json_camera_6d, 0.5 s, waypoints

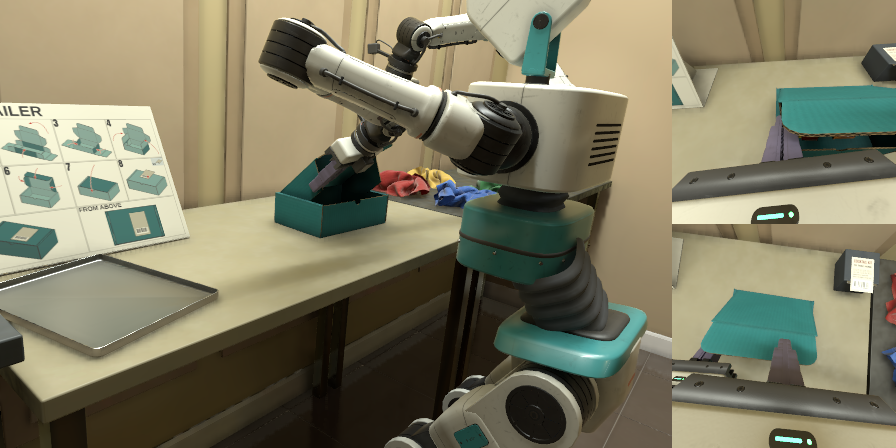R 86 -203 1213, -33 82 47, 68 -14 72, 0. L -44 -90 1152, -60 47 65, 62 -24 75, 2. Base. Camera 334, 8 -96 -26
{"right": {"position": [0.086, -0.203, 1.213], "rotation": [-0.658, -0.556, 0.508, 0.677, -0.141, 0.722], "gripper": 0.000}, "left": {"position": [-0.044, -0.090, 1.152], "rotation": [-0.507, -0.850, 0.147, 0.622, -0.242, 0.745], "gripper": 0.002}, "base": [0.000, 0.000, 0.000]}

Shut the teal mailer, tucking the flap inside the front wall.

{"right": {"position": [0.088, -0.199, 1.213], "rotation": [-0.659, -0.553, 0.510, 0.676, -0.138, 0.724], "gripper": 0.000}, "left": {"position": [-0.044, -0.088, 1.151], "rotation": [-0.518, -0.839, 0.168, 0.621, -0.233, 0.748], "gripper": 0.028}, "base": [0.000, 0.000, 0.000]}
